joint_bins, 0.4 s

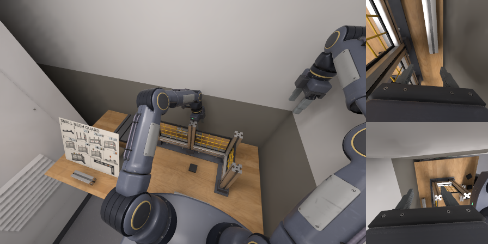R joints -3 36 5 41 -23 104 91, 566 -281 492, 0 0 -100, -100 0 0, 70. L joints -4 62 4 60 -10 61 88, 612 88 173, -5 -24 -97, 97 -23 1, 70. Torso joints 578. Base. Camera 49 23 839, 63 20 -75, 31 -95 0

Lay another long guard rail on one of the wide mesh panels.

128 128 128 128 128 128 128 162 149 153 120 110 139 111 139 161 128 128 128 128
